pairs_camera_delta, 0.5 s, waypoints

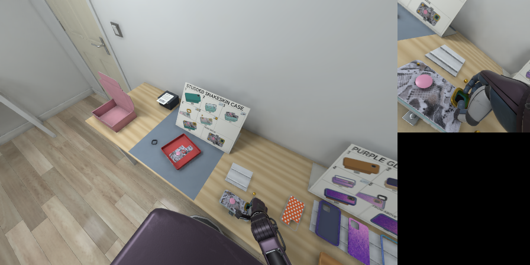R 233 346 647, -10 57 81, 55 -65 52, 9, tips 14 24 89, 15 53 90, 6 37 62, -9 34 56, -18 33 50. Base. Camera 772, 0 -60 -80

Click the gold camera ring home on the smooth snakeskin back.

position x=+0 y=-4 z=-5 rotation rx=-0.6 ry=-0.1 rz=+0.1 grip=+3 thumb thumb_x=+1 thumb_y=+0 thumb_z=+1 index index_x=-1 index_y=+5 index_z=+4 middle middle_x=+0 middle_y=-1 middle_z=+0 ring ring_x=+0 ring_y=+0 ring_z=+0 little little_x=+0 little_y=+0 little_z=+0 | base forward=+0 left=+0 turn_left=+0.0
